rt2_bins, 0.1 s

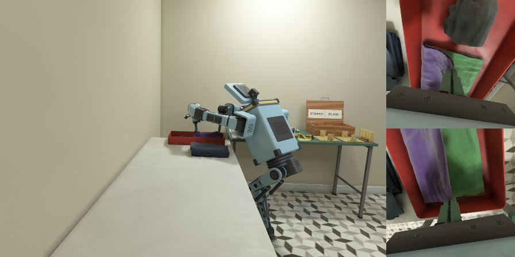R 447 76 104, 0 18 -98, 69 -71 -13, 3. L 593 220 105, -20 1 -98, 70 -70 -15, 3. Base. Camera -1203 1934 597, 72 -67 -19, -68 -74 3

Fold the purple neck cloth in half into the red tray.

0 132 124 123 128 128 128 255 132 124 123 128 128 128 255 128 128 128
